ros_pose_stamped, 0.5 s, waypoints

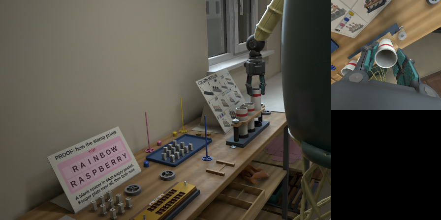R 673 -468 199, 0 0 -100, -56 -83 0, 47. Camera -252 756 558, 78 -56 -27, -60 -79 -8
pose: {position: {x: 0.6733, y: -0.4681, z: 0.1994}, orientation: {x: 0.956, y: -0.292, z: 0.001, w: 0.002}}
gripper: {position: 0.0470}

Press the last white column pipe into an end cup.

pose: {position: {x: 0.6726, y: -0.4684, z: 0.1594}, orientation: {x: 0.956, y: -0.293, z: 0.002, w: 0.002}}
gripper: {position: 0.0371}
